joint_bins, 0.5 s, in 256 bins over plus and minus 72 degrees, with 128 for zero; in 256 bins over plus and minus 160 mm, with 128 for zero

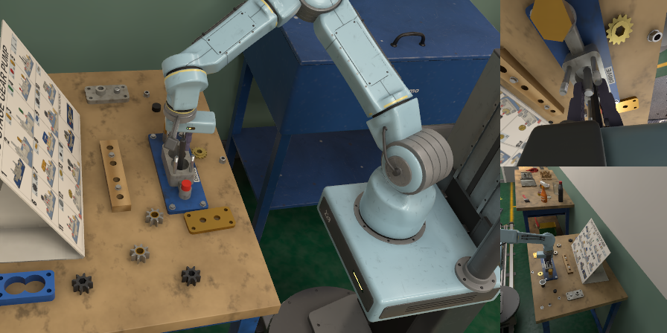R joints -112 -58 -113 105 -82 73 103, 511 -228 73, 0 0 -100, -98 17 0, 19. Torso joints 525. Camera 821 788 1071, -32 -65 -69, -94 28 17

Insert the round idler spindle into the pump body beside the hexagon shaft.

129 132 131 126 132 133 123 69 128
